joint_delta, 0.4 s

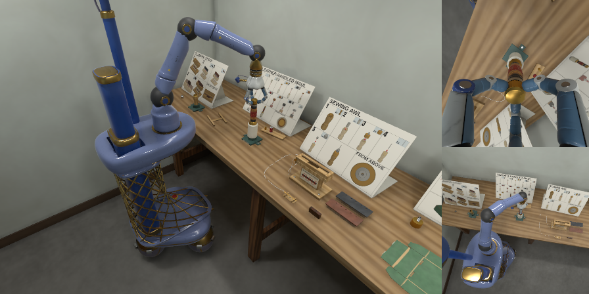R joints 8 23 -30 95 13 65 -48, 454 -238 1033, 0 0 -100, 99 10 0, 26, tips 0 -21 132, 19 10 131, -18 11 131. Torso joints 533. Base. Camera -375 -1141 1659, 45 66 -60, 82 -58 -3

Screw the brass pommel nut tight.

R418524384502559510951485t500507495i488495493m509493493 B500500500
